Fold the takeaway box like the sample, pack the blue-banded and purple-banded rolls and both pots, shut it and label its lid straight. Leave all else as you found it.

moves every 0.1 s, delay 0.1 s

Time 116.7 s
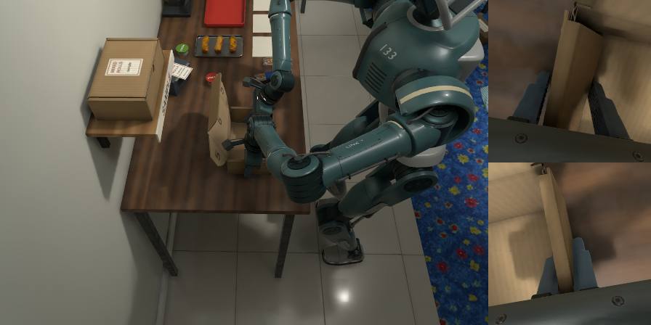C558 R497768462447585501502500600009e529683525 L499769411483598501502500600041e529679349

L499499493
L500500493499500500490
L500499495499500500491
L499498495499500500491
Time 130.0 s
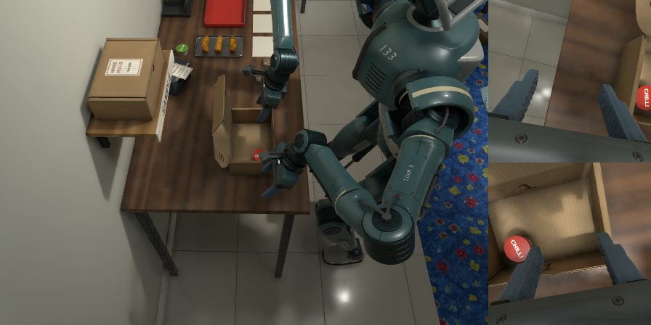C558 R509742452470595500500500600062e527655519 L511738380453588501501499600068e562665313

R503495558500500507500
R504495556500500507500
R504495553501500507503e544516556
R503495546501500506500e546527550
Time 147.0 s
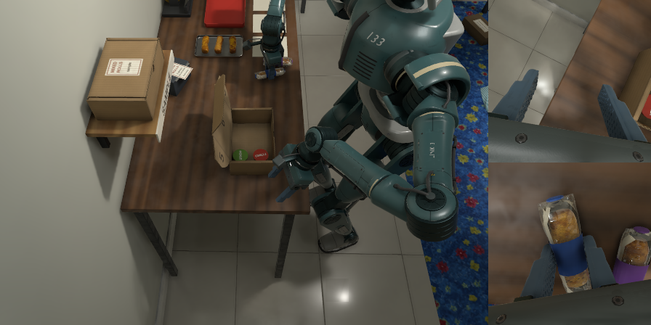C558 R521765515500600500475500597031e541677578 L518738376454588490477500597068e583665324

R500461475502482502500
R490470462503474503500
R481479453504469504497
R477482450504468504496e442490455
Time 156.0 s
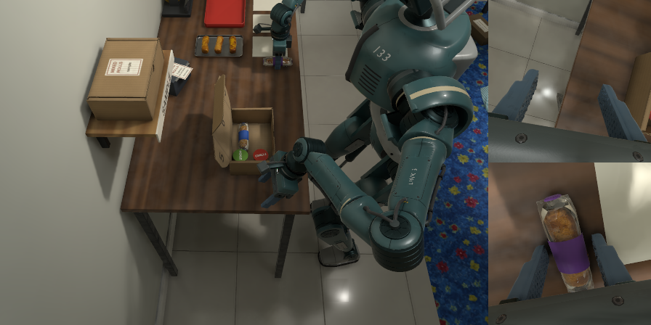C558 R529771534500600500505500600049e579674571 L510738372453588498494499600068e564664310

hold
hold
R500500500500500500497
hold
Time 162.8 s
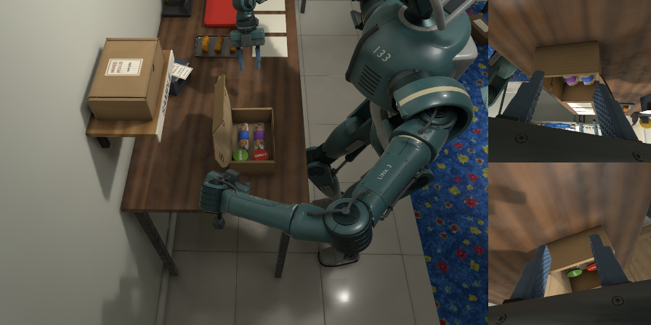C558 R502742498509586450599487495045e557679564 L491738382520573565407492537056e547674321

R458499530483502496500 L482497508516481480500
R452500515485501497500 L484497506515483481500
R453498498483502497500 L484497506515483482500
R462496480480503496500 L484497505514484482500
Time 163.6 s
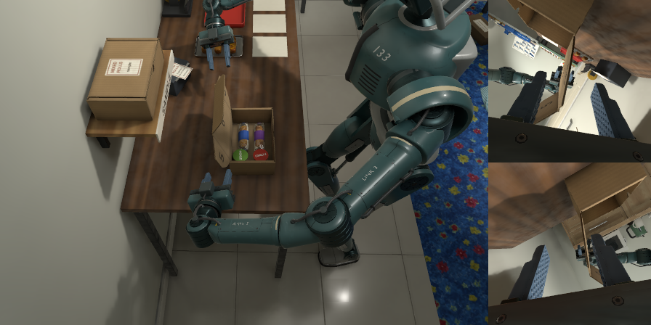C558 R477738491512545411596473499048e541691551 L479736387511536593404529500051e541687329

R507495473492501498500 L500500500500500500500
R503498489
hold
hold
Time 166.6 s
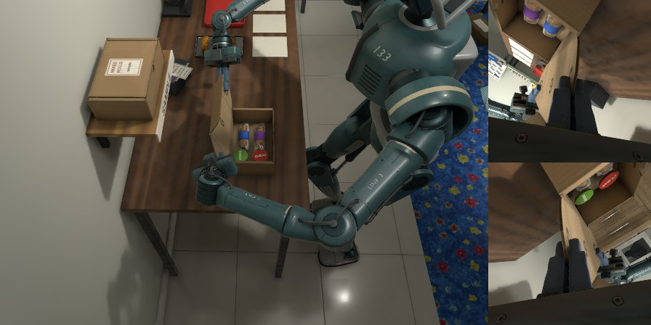C558 R482736466500559419591467476002e539687550 L480736402499560580408532476002e545694328

R505499497509524500500 L504501502491476499500
R503500497508520500500e502475505 L503502502492479499500
R503500497508518500500 L503502502492480499500
R504500496508518499500 L503503502493480499500
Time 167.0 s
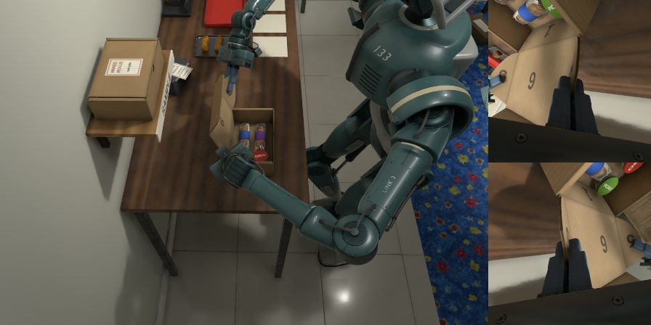C558 R484735465474568432577472442002e545677556 L482735403473569568423527442002e552686319

R504500496508517499500e496495498 L503503502493481498500
R503501496508517499500e494507495 L503503502493482498500
R502502495509520499500e489512491 L503504503492479499500e492500506
R501502494510524499500e480511483 L503504503491474499500e486505513
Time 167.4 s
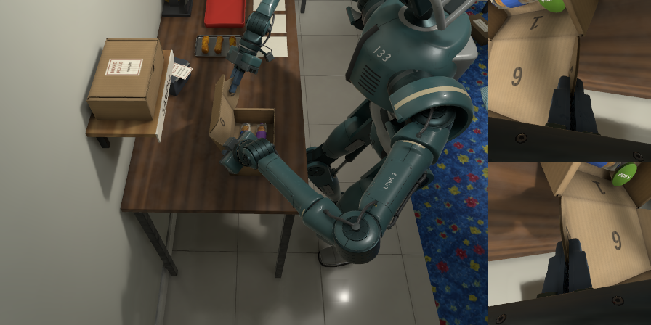C558 R486734463457575449557479421002e544674556 L484734405456575551442520421002e552681318

R501503493511527499500e471509474 L502504504490472499500e479509520
R500503493512528499500e465507465 L500504504490470499500e472509529
R500502494510525499500e466501462 L499504504491472499500
R500503495509521499522e471499464 L500504503492477499522
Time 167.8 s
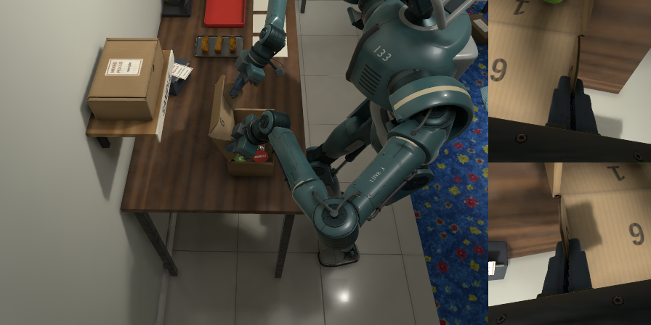C558 R487734460442579481521492403002e533678546 L485734408442579518479507402002e543683326

R500503497507514499500e481500475 L500504501495484498500
hold
R500500500501501500500
R500499500500500500510 L501500500500500500511
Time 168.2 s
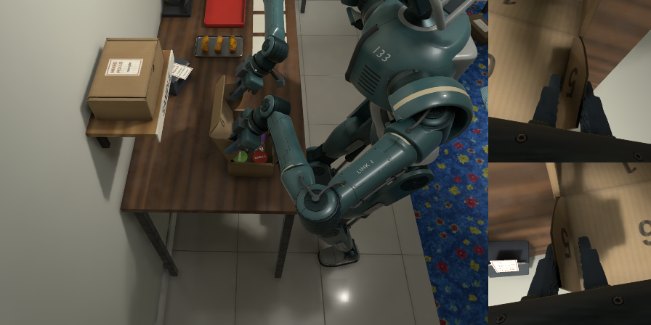C558 R487734459441581497504499400024e525677535 L485735408441581502498501400024e536685335

R501500502498494500500 L502500497503508500500
R503499506495485500510 L504499493506518499512
R506498510492477500500 L507498489509525499500
R507497512491473500513 L509497485510529500517
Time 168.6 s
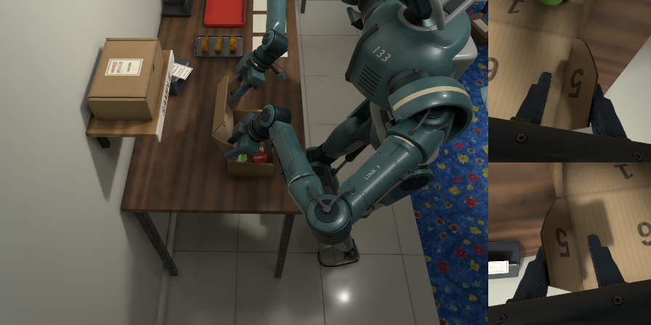C558 R488734461442580483519493402042e529677541 L486734406443580517480507402044e541684329

R509497516491474500500 L511497480510529500500
R511496520491477500513 L512496477510526500512
R509496520493478502500e538488526 L508496481508524504500
R506496516494480504500 L503497488507523509500
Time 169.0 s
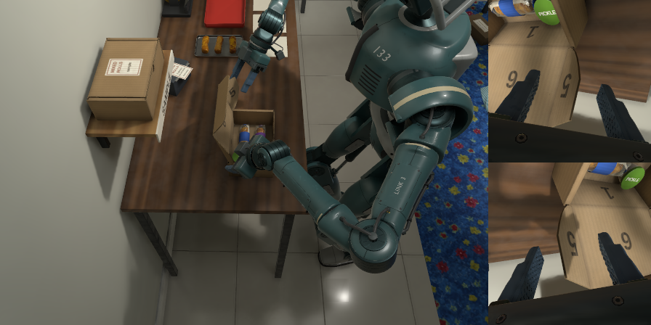C558 R492733469455576453553481417063e547674558 L491733397456575550443520420065e559680313

R501497512494481507505 L500499492506522512504
R497498507495482511500 L497500495505520515500
R494498505496482514504 L496501498505519517500e509518499
R493499502497483515500 L496501500505519517500e509526501
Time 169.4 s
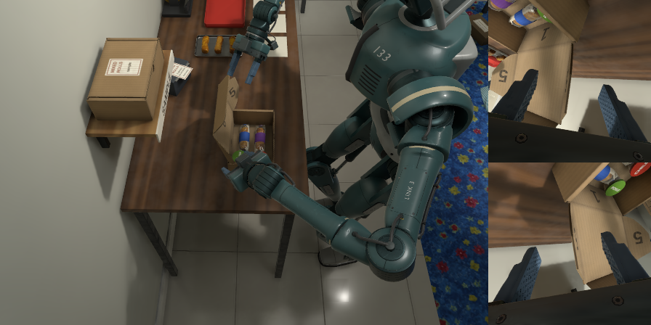C558 R492731473461566435576484438072e558672564 L490732394461562568418511443069e567681309

R492498501497483516500e505514501 L497501500505519517500e507529504
R492498500497483517503e505522500 L496501500505519519505
R492499500496482517500e504525499 L496501500505520520500
R491498500496481518504 L496501500505521520503
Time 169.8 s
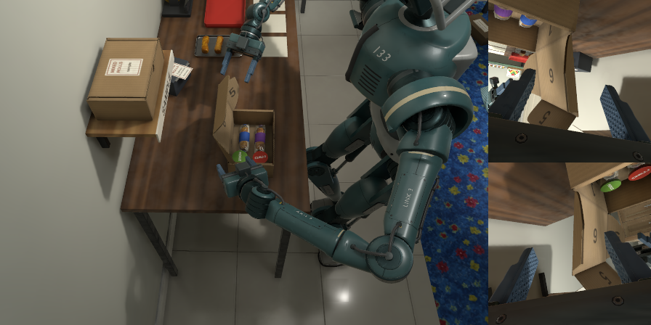C558 R489731474465553423591501460075e560678565 L488733393468547582406490469074e569692311

R491498500495480520500 L496502499506522522500
R491498500495479521504 L497502499507522523503
R492498501495479521500 L499504499507521524500
R492498501495479521504 L501507500508518523503
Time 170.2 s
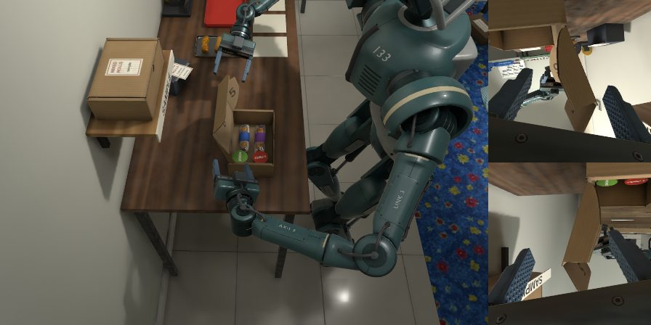C558 R484730474478538410596527488083e558688562 L487734393484532593408461498080e566703317

R491499500495480520500 L508512504511501513500
R490500498496480519504 L515517508513483501500
R490501493497486512500 L518517507511478495500
R488502488498493503500 L513513505509481494500
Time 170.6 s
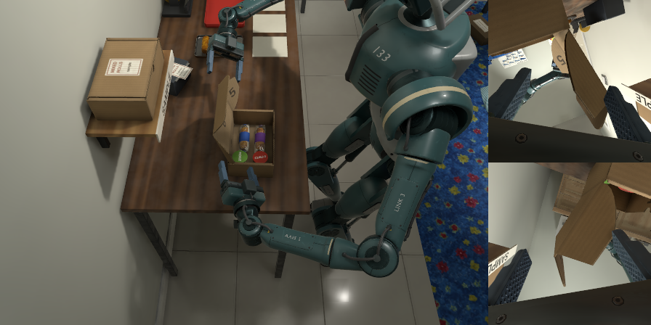C558 R480729474497527404584552512091e551696555 L491740395475514596415449485083e571712320

R492503490499497499500 L507508503505489496500
R497501496 L503503501502496498500
hold
hold
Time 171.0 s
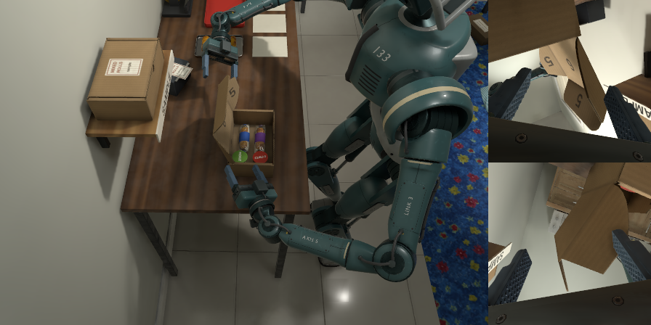C558 R478730471501526403584553515091e545699550 L494742396462509592416454470083e581715319

R504499494500503500500 L501500508500501502508
R508499488500504501503 L502500516500501505515
R507498488500503501500 L504501517501499506500
R504498491500501500503 L504502512501497506500
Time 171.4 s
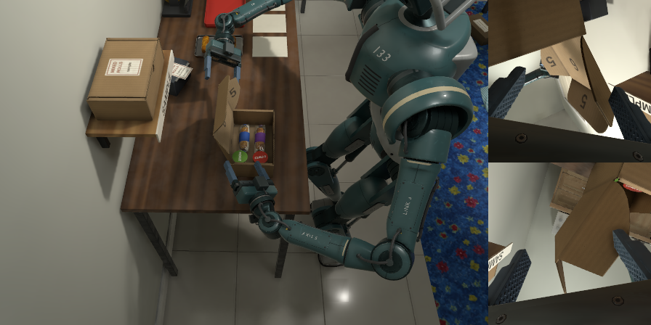C558 R480730468497526403584553512094e547699552 L494742401462507592418450471098e581717320

R504499492500500500500 L504506508497498508500e504505503
R505498491500500501500 L504510506494502510492e499502502
R507498487500499502500 L505509506492510511500
R508499483500499502490 L504510508491517510494
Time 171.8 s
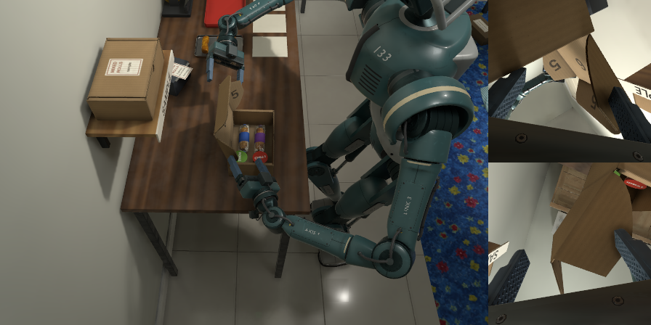C558 R482729464496526404583555512096e548699552 L497743404463506593425439474089e582719322

R507501480500499502500 L504510509492521508500
R506502482500499503486 L503510508493522507496
R508503487500499506500 L504511506494518506500
R511503491500498510500 L503511503496512507491
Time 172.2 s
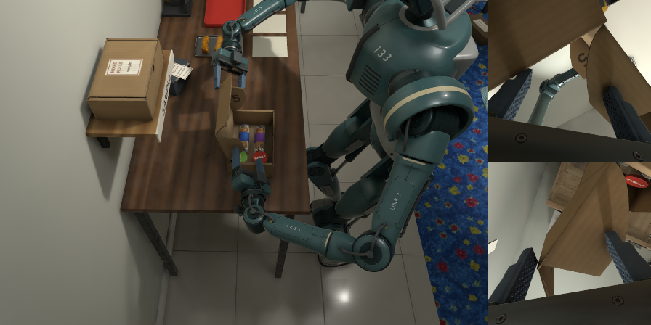C558 R486729456497526404580559513077e547700551 L499743408492510599427431501081e571718325

R515504495501496515500e507500505 L504511501498507509500
R515503497501495519500 L506509500499504511491
R517505497501494520500 L507510499498503513500
R516505498501495520500 L507509499498504513491
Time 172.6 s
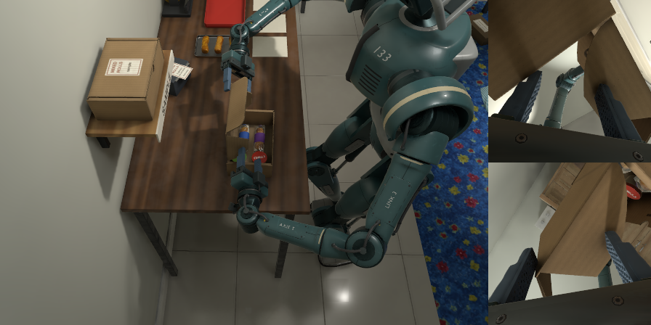C558 R492730455496526403563576518077e551701553 L501744408500510600437423508061e568719328

R516507498501495520500 L508511499498504513500
R515508498501494520500 L507510499499504513491
R515509497501494519500 L508512499498505513500
R514509498501495519500 L506511500497504514491
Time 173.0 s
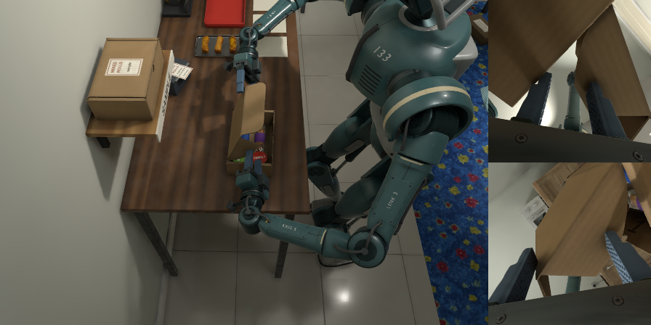C558 R499733454496526403535591523077e556703555 L504746408504510599453412511040e569721328

R513511499501495519500e514514498 L507513500495503515500
R512511499501494519500e519525493 L507511500495501516496e512508503
R511511500501494517500e525535487 L506512500496500514500e520522513
R509510501500495514500e529543479 L505511499498500512500e523531525
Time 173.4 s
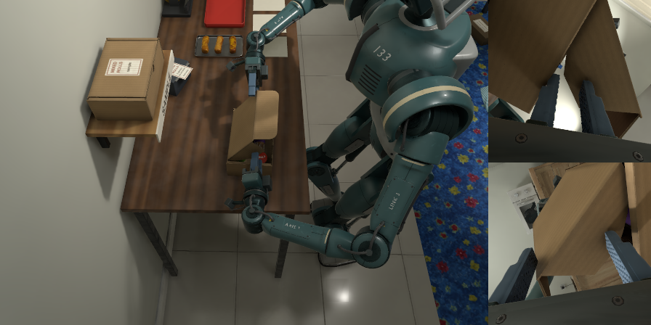C558 R505737454496526403506596526077e562709555 L506748408504515599474405515024e572722329

R506508502500497511500e528543473 L504511499499500509500e521531530
R504508502501498508500e526540468 L504512498499499505500e517525528
R503509500500497507500e524543455 L503513498e511514517
R503513501500498505500e524542445 L503510497498500499504
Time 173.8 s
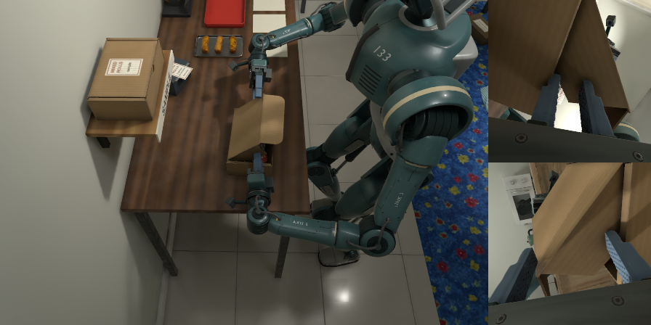C558 R507740455496526403490596526077e575727544 L507748408501513599488402513023e580734340

R502513501501500501500e516526462 L503499491
R501511501502500499497e505509486 L502486483496500497517
L498476475493497493500
R501508501502499499504 L496468476490494488516
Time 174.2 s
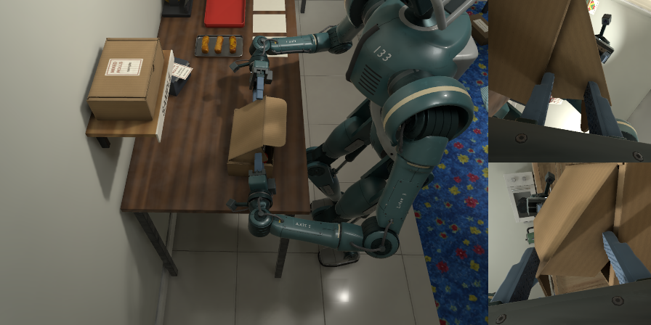C558 R508742455496524403486596524072e581739529 L507744404500516599485402516040e581734339

R501508500 L495469487484489480500
L494470497478485474512
L495471503476484471500
L496473505477483470513
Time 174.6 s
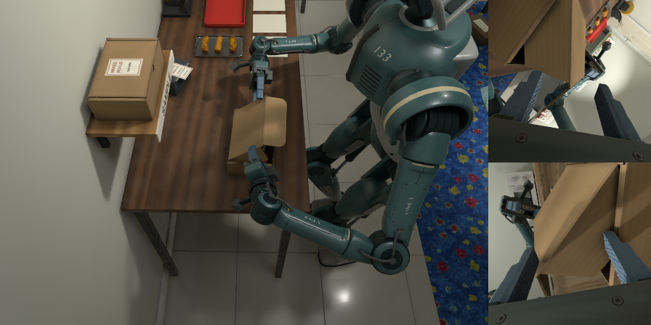C558 R508742455496524403486596524074e581739528 L506730399492542590452419534062e580723326

L498478511477483470500e462475497
L499484518477483471515e453482511
L499490527477482471500
L500496533477482471515
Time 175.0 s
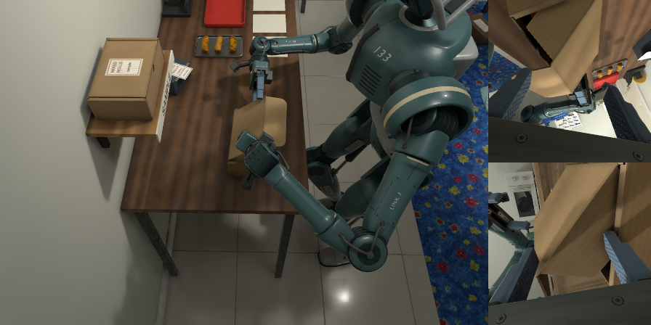C558 R508742455496524403486596524074e581739528 L505721405497573569415462537085e564712324

L501500539477483471500
L502504542478484472511
L502511543481486477500
L502518541486489483504e474490542
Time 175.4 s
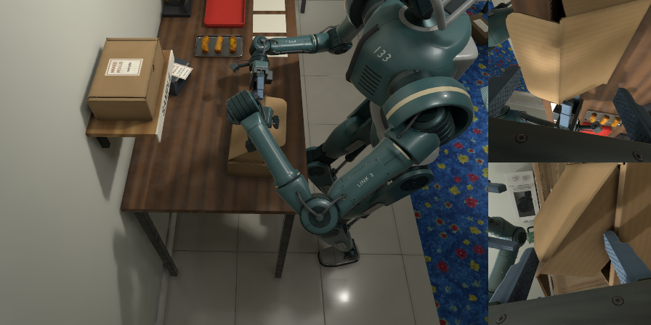C558 R508742455496524403486596524074e581739528 L506722423518588543402512517105e539705342

L502519536490492487500e482492534
L501516528493494490500
L500510516496497495500
hold
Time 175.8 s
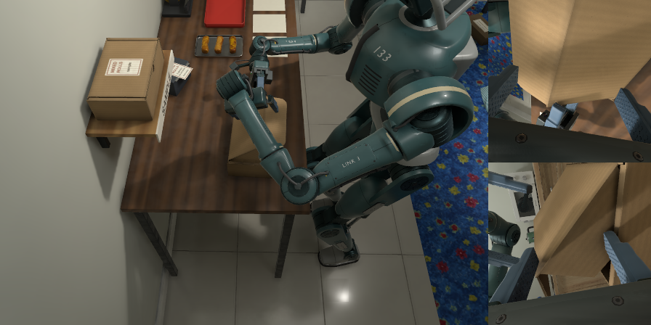C558 R508742455496524403486596524074e581739528 L506729436531589533405531504109e530702358

hold
hold
L500500500
hold
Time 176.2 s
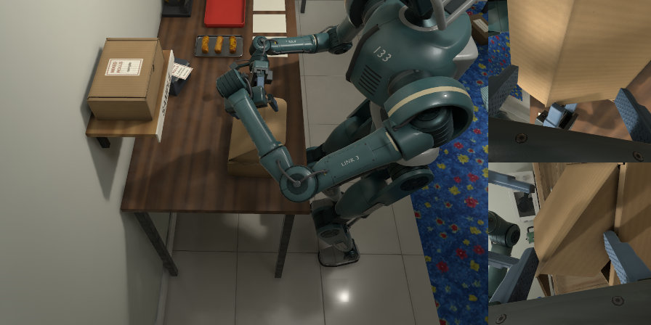C558 R508742455496524403486596524074e581739528 L506730437531589533405531503109e530702360

L502505502
L507514505500502500500
L509520507500504501495
L506520506501503505500
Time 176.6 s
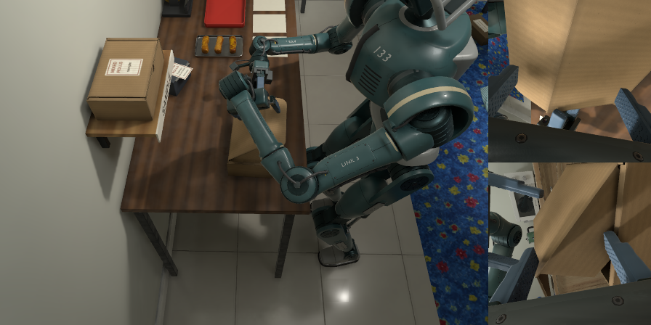C558 R508742455496524403486596524074e581739528 L509734438531589532405531505109e531704360

L502518504501501509491
L497515502501501512500
L494513501501500514489
L493512501501500514500
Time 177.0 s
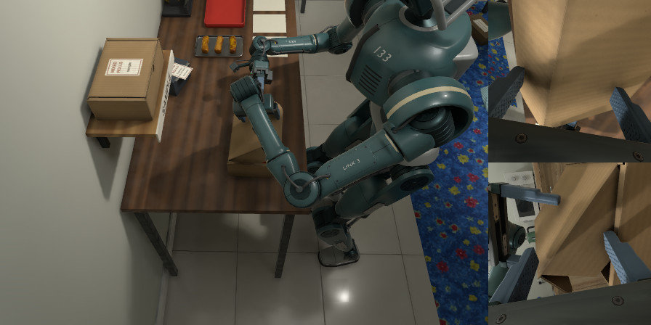C558 R508742455496524403485596524074e581739528 L509740440519593533402517508093e533707358

L492512501502500514486
L492511501502500514500
L494510500501499513493
L497511500501499512500
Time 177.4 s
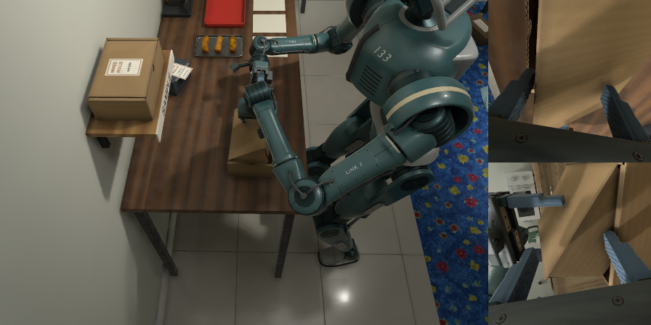C558 R508742455496524403485596524074e581739528 L507744440499594535400496509071e535709354

L500512500500499509503
L502513499500500505500
L505513499500500499513
L507513499499500492500
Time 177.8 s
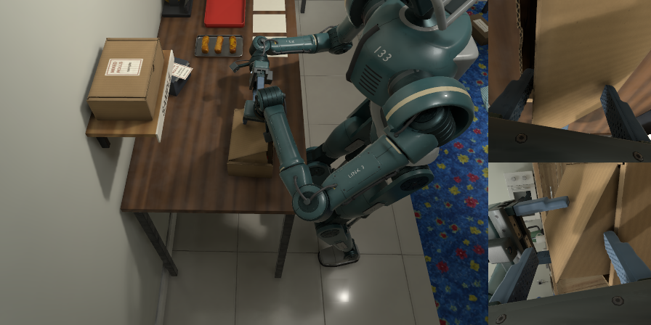C558 R508742455496524403485596524074e581739528 L508747440488592536402484508079e538711351

L505511499498500490500
hold
hold
hold
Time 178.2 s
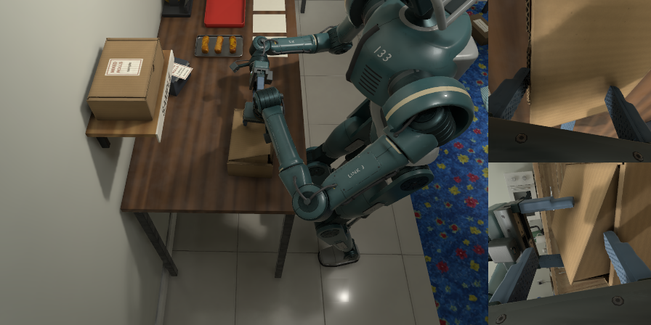C558 R508742455496524403485596524074e581739528 L509749440493593535401490509085e538711352

hold
hold
R502501509
R503494519502500498492 L502507499499499496507
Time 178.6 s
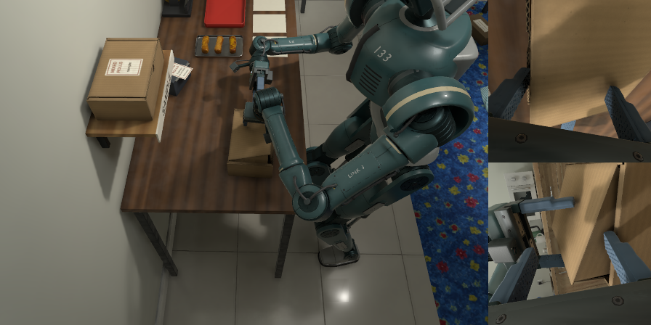C558 R508742455496524403486596524075e581739528 L509749440493593536401490509085e538711352

R503489529 L502508497498499497500
R502485531501499499484 L504506497499499498514
R502486525501499500500 L505504498
R501490519 L504504499499499499500
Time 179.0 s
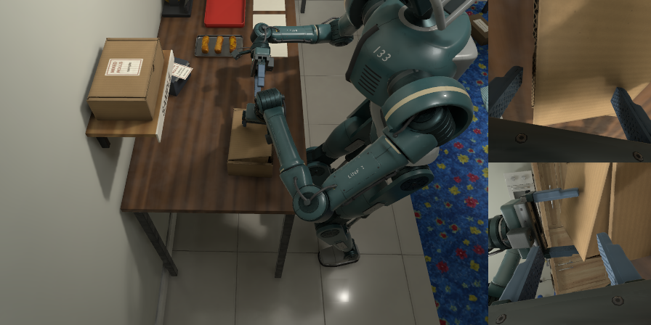C558 R509737467496526403487596526060e583736535 L510750440494593535401490508100e539712351

R500495510 L504504499499500499500
L503503499
R500500500
hold
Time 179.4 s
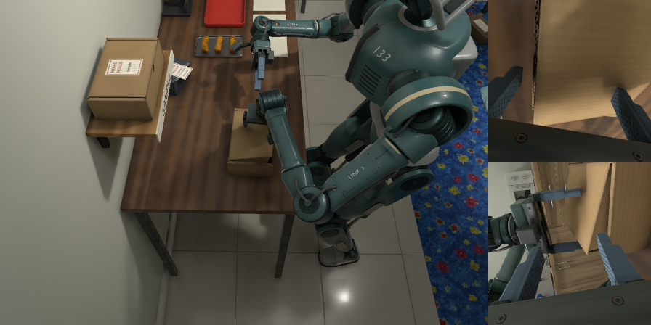C558 R509735471496526403487596526060e584734538 L511750440493593535401490508100e539712351

L502504499499500497506
L504509499499500493500
L504514499499499490500
L503512500499499492500
hold
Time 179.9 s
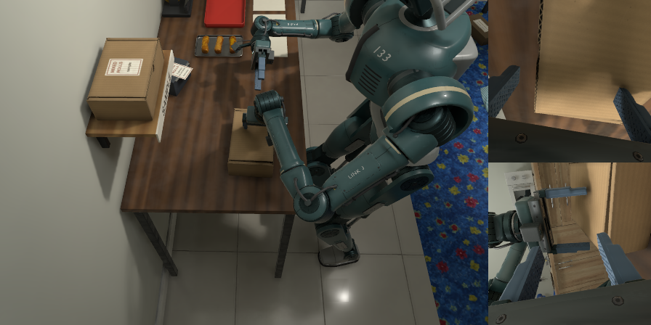C558 R509735471497526403487596526060e584734538 L512753439500594535400497508106e539713352

hold
hold
L502506499
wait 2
R482500511498510494495 L500490498499500497492
R465500523497521487490 L498476496499500497478
